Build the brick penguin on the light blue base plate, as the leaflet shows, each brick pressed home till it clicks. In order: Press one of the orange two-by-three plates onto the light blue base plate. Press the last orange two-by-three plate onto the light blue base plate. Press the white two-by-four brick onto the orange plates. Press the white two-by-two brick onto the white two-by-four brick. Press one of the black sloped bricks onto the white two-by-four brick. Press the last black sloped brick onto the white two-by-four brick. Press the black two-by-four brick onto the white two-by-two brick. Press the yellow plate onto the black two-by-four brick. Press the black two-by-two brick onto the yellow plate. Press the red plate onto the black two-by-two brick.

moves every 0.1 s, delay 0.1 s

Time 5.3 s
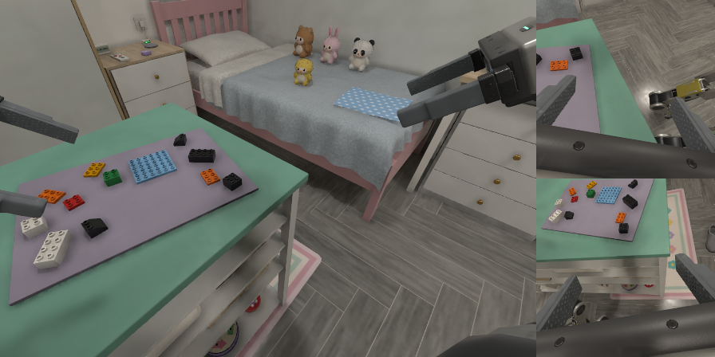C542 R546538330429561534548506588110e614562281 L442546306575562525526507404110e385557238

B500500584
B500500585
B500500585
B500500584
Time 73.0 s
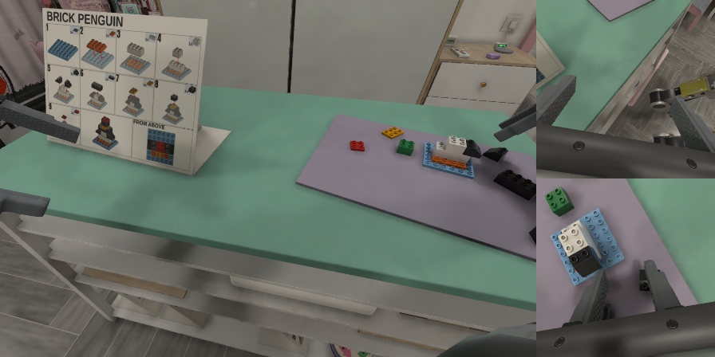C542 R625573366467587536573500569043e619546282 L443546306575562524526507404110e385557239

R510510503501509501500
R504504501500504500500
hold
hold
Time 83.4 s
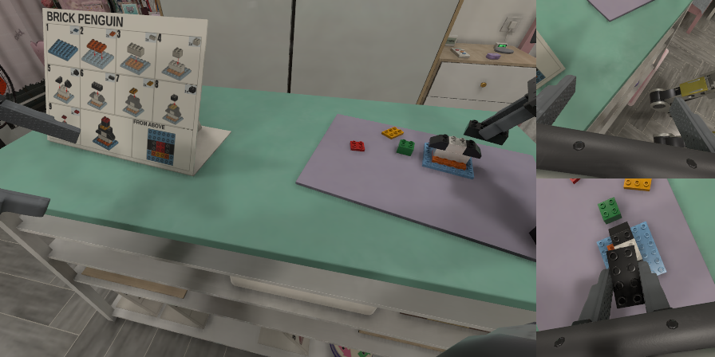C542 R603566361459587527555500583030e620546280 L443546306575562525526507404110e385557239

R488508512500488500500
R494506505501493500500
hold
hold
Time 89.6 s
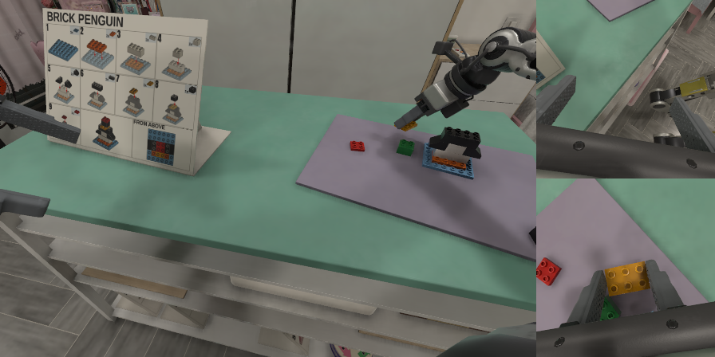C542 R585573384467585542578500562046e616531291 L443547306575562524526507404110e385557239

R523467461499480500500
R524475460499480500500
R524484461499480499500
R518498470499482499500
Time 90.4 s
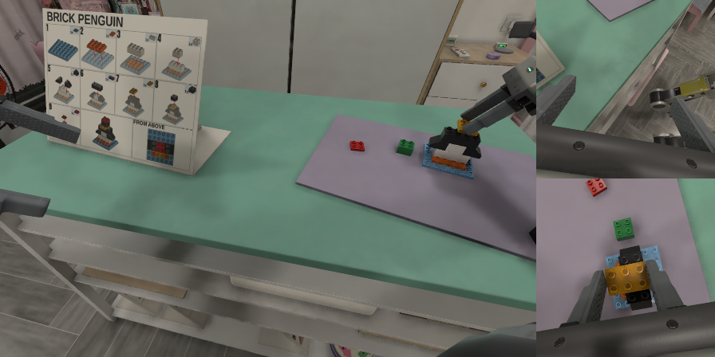C542 R598565362453585524546500589046e619544282 L443547306575562524526507404110e385557239

hold
R499503501
R499507501500499500500
R500508500
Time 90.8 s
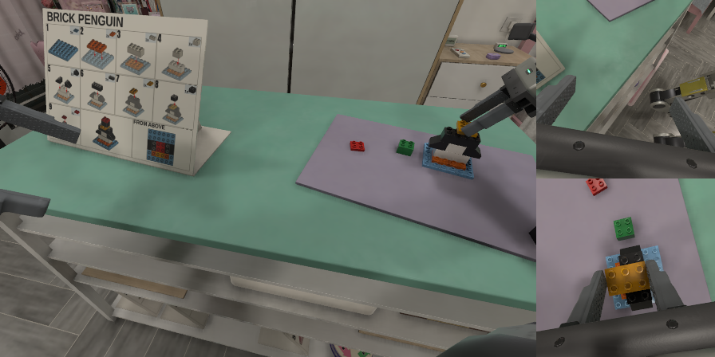C542 R598566363453585524545500589046e619545282 L443547306575562524526507404110e385557239

R500507499
R500508499499500500500
R500511499
R500514499498500500500
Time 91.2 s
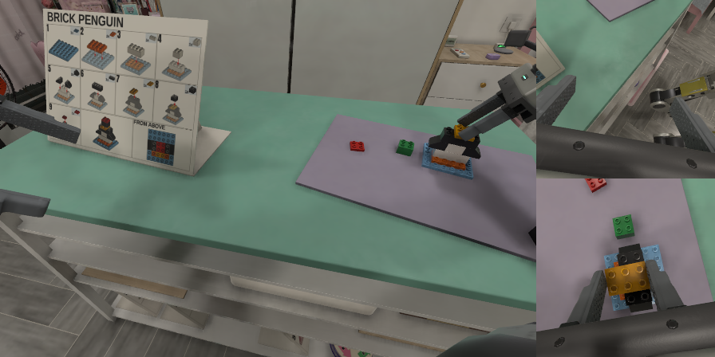C542 R598569363453585524545499589046e619546282 L443547306575562525526507404110e385557239

R500514499497500499500
R500514499
R500513499
R500507500498500500500
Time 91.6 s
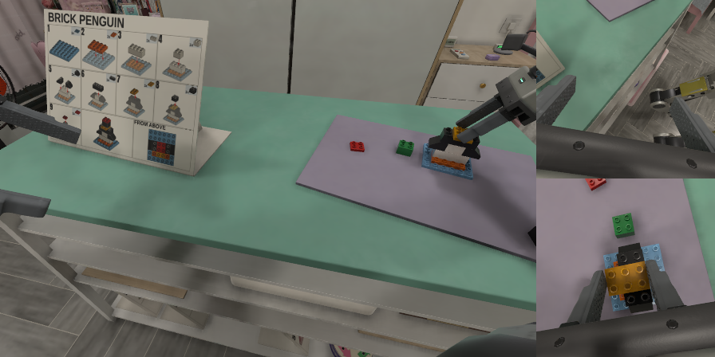C542 R598569363453585524545500589046e619545282 L443547306575561525526507404110e385557239

R500502500499500500500
R500501500500500500500
hold
R500500500
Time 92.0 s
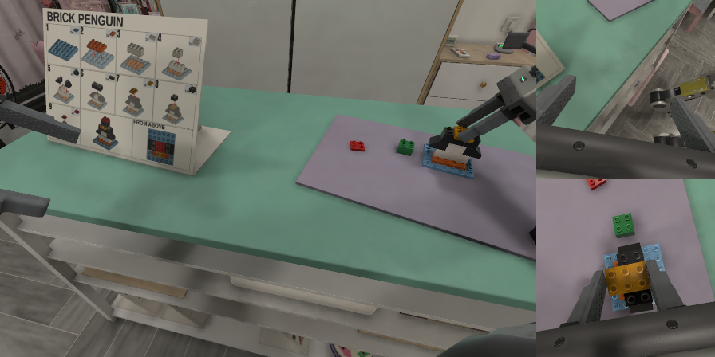C542 R598569362453585524545500589046e619546282 L442546306575562524526507404110e385557239

hold
R500500500500500500514
R500500500500500500513
hold
hold
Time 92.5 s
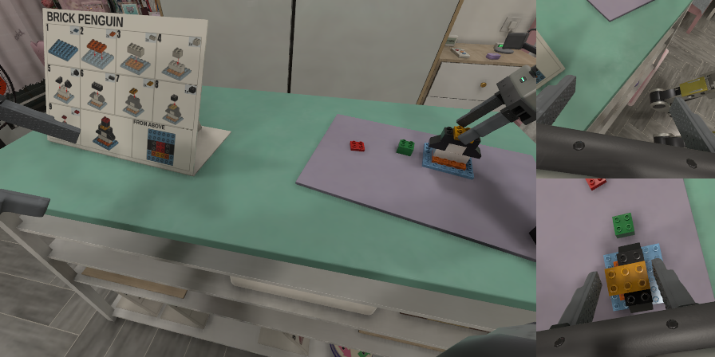C542 R598569362453585524545500589059e619546281 L443546306575562524526507404110e385557239

R500499500
R500494500
R500487498500502500500
R502484490499508500500
R505485482499515500500
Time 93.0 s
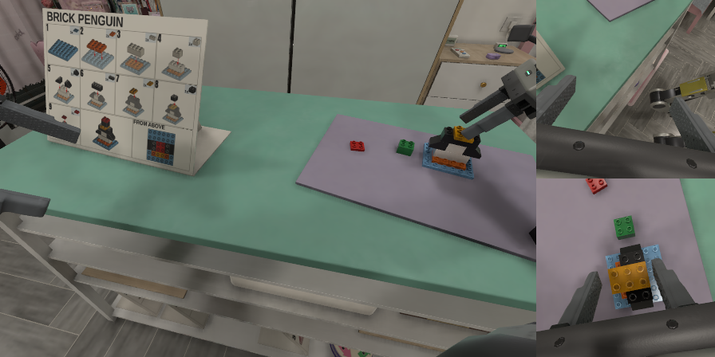C542 R599564361455585526549500587059e619547281 L443547306575562524526507404110e385557239

R506490477499518500500
R507495474498518499500
R507499473498518499500e500519479
R507501473498518500500e502513473
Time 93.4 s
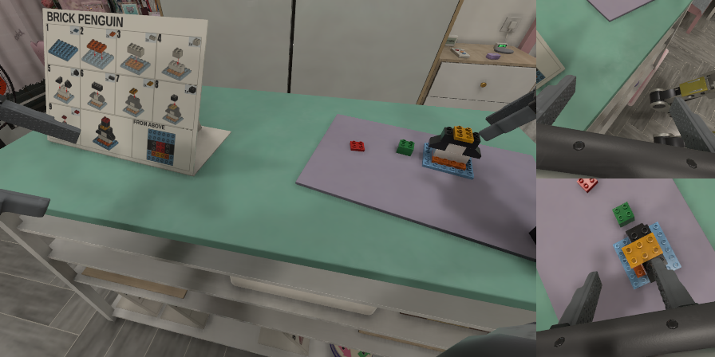C542 R602561350464586536571501570059e619557272 L443546306575562524526507404110e385557239

R507503472498518500500e503508469
R507504472498518499500e502507468
R507505473498518499500e501506469
R507506473498518500500e498508472
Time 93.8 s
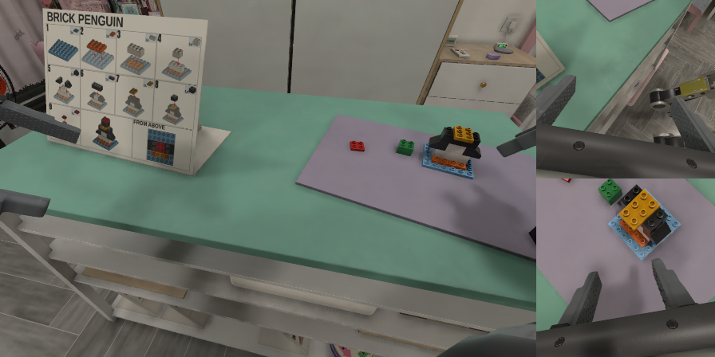C542 R605563338476587542588501548059e620560259 L443546306575562524526507404110e385557239

R507507473498518500500
R507508473498518499490
R507510473498518499500
R507511474498518499500
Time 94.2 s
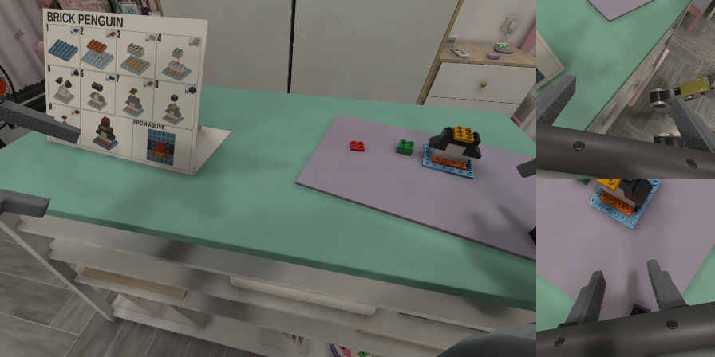C542 R608566326489588545598501522049e617566248 L443547306575562524526507404110e385557239

R507512474499518500500
R507514475499518500500
R506516477498518499500
R506516480498518499500
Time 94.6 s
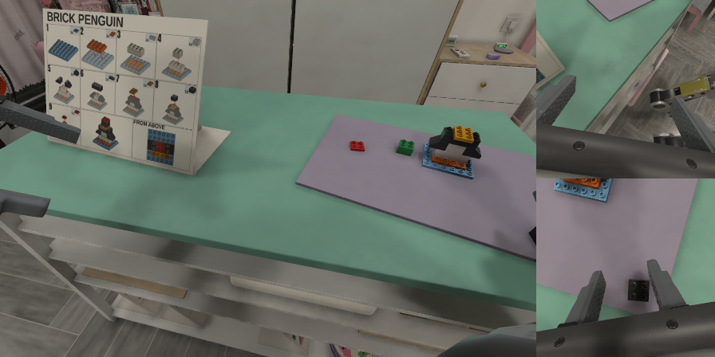C542 R611571316500589546600501497049e613571240 L443547306575562524526507404110e385557239

R505514485498516500500
R503511491499513500500
R501506496499508500500
hold
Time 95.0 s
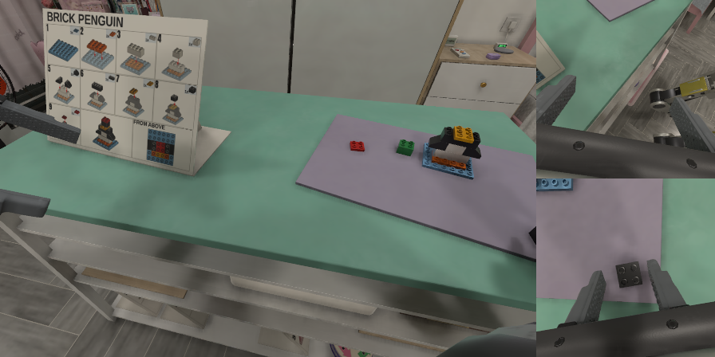C542 R612577311511590543597500475049e609574233 L443547306575562524526507404110e385557239

R500500500
hold
R500502500
R500512500500499500500
R500521500
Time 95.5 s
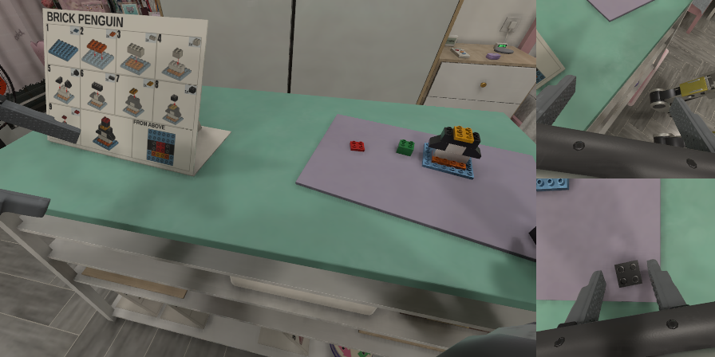C542 R612579310511590542597500475049e608575231 L443547306575562524526507404110e385557239

R500520500
R500514500
R500507500
hold
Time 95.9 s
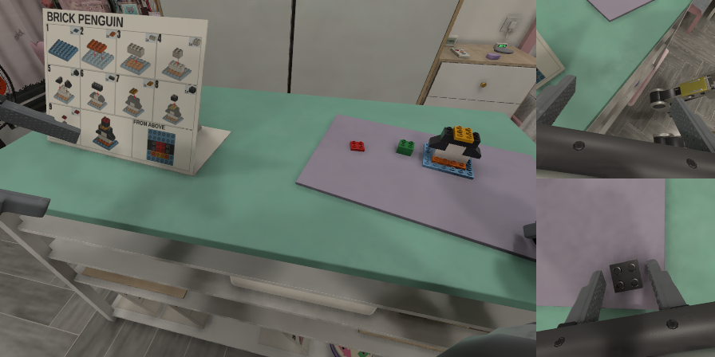C542 R612585310511590542597500475049e605577228 L442547306575562524526507404110e385557239

R500500500
R500500500500500500486
hold
hold
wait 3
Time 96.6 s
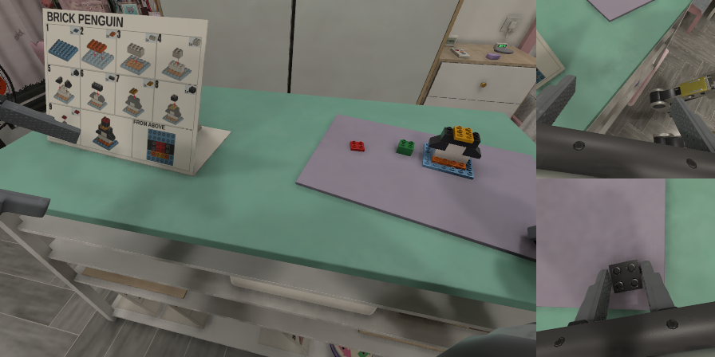C542 R612585310511590542597500475035e605577228 L443547306575562524526507404110e385557239

R500500500500500500464
hold
R500499501
R499490504
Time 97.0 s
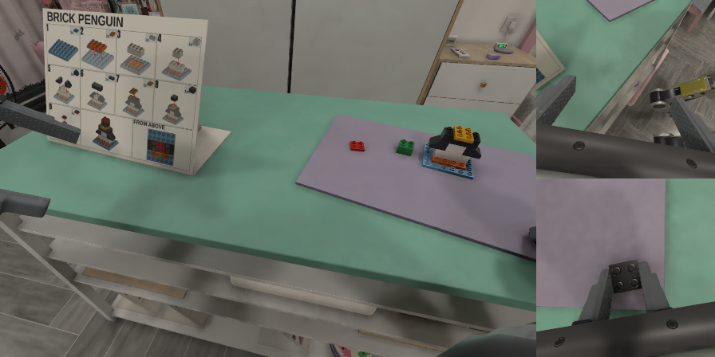C542 R612585311511590542597500475030e605577228 L443547306575562524526507404110e385557239

R498480509
R496474521500502499500
R493473534500504500500
R492475541500505500500
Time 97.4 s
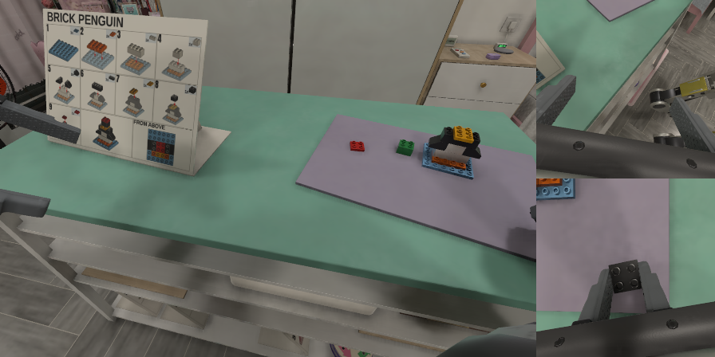C542 R611577317512590542596500473030e610574236 L443547306575562525526507404110e385557239

R491477543500505500500
R491480544500505500500
R491482546501505500500
R490484546501505500500
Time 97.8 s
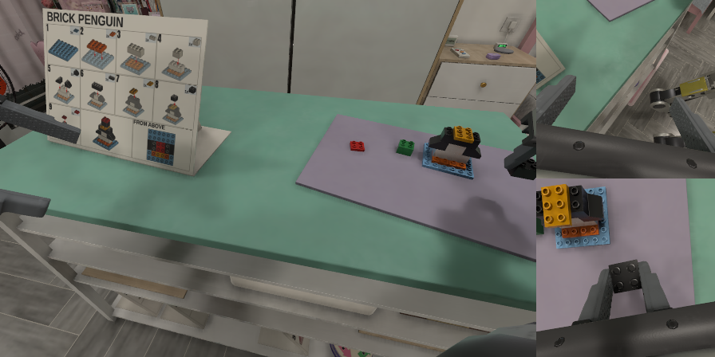C542 R607566339515590540594500465030e620558262 L443547306575562525526507404110e385557239

R490486546501505500500
R491490545501505500500
R492494542501505500500
R493499533501504500500
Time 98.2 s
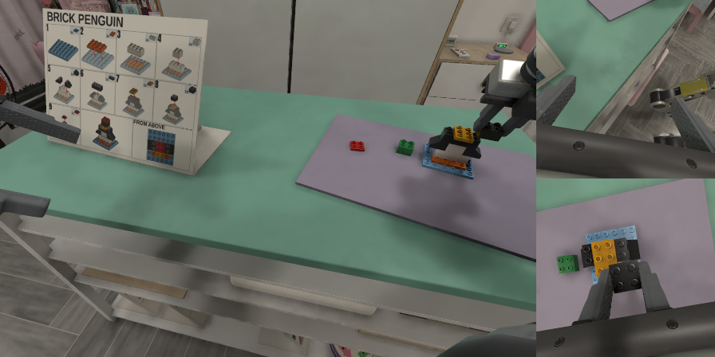C542 R603562358519590539591500458030e621544278 L443547306575562525526507404110e385557239

R495503523501503500500
R498503512
hold
R500501500500500500500
